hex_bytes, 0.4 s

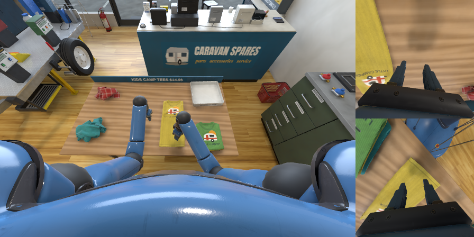R 8 749 299, -9 100 -3, -59 -8 -80, 45. L -229 749 436, -8 99 12, -96 -11 24, 45. Base. Head 0 60. Camera 870, 0 87 50, 100 0 0

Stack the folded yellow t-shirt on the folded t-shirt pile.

7AD63681685F8576FF86C74E6F282A8B9842B0F861800800800800800
